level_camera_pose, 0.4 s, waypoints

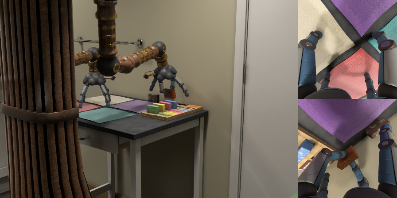R 119 421 2253, 23 91 33, 53 -41 74, 17, tips 0 -21 177, 129 0 171, 0 16 175, -115 0 177. L -316 484 2271, 0 100 0, 76 0 -65, 195, tips 0 110 179, 110 0 179, 0 -110 179, -110 0 179. Base. Camera 1327, 0 20 98, 100 0 0
R530605813523591533553459574017t500500500i500500500m500500500r500500500 L421621818500600500576500435195t500500500i500500500m500500500r500500500 B500500500

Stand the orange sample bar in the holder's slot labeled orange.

R540604804519595525558469575002t500513493m500485492
